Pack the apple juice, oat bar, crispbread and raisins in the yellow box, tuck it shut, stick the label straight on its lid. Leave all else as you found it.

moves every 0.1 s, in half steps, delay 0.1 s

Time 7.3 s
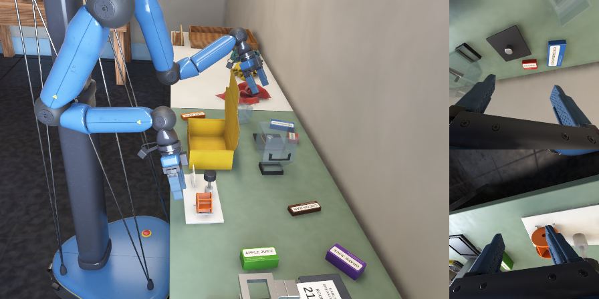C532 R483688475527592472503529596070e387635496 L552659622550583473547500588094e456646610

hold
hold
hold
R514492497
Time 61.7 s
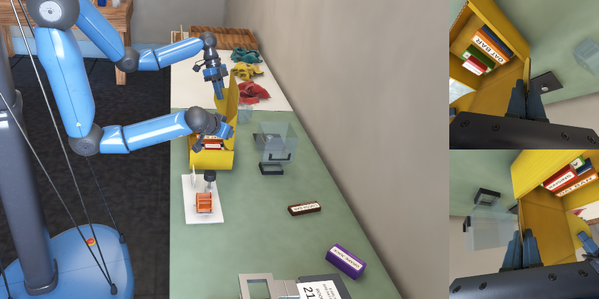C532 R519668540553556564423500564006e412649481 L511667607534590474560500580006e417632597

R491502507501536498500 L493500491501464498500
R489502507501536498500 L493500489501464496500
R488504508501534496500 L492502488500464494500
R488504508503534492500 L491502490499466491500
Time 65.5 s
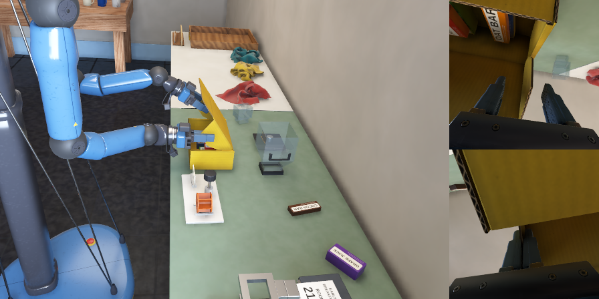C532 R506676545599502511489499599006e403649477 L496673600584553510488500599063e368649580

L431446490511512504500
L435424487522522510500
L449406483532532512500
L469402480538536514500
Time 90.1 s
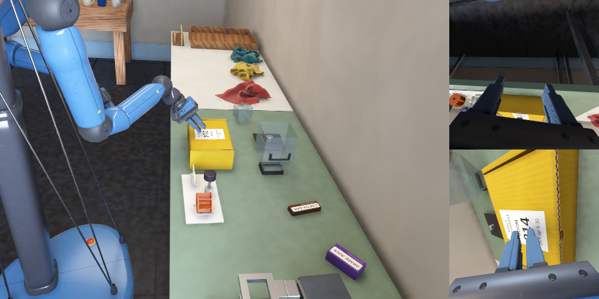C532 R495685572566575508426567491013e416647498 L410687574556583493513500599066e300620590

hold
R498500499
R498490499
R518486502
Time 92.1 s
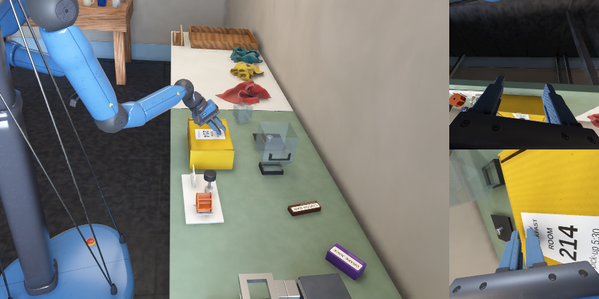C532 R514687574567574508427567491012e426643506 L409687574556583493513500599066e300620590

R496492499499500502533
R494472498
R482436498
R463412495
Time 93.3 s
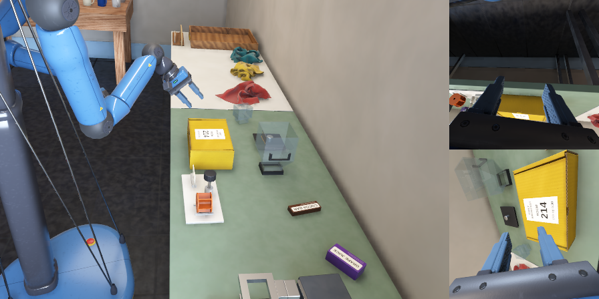C532 R487655570566574509426567491045e416646501 L409687574556583493513500599066e300620590

R500500500
hold
hold
hold
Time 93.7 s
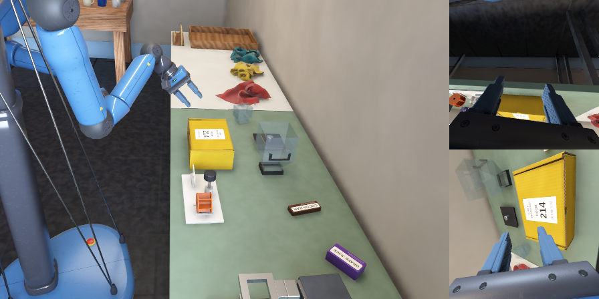C532 R486655570566575508426567491045e416646501 L410687574556583493513500599066e300620590

hold
hold
hold
hold
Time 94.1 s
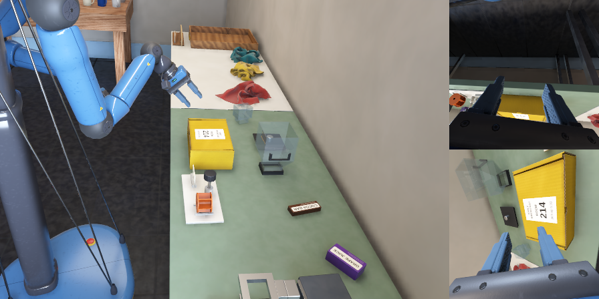C532 R486655570566575508426567491045e416646501 L409687574556583493513500599066e300620590

done
